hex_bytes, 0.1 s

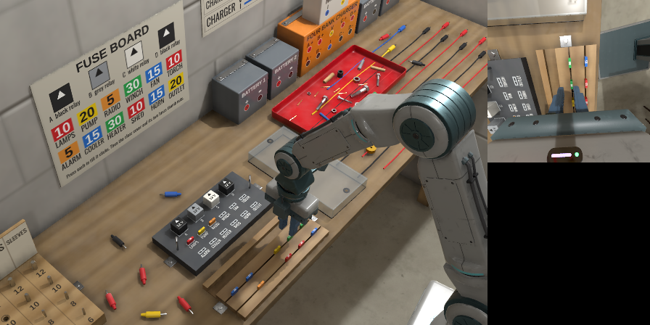R 113 1091 849, -1 100 0, 75 1 -66, 18. Base. Camera 1150, 1 72 69, 100 -1 0

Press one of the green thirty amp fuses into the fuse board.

8067FD81D800800800D63800800800
